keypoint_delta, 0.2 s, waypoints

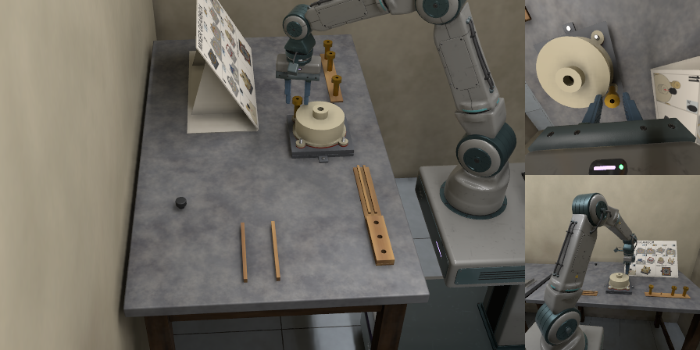R 89 1069 1533, 0 100 -1, -99 0 12, 36. Base. Camera 1161, 0 66 75, 100 0 0

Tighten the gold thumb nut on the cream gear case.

R500500500464500502536500498 B500500500
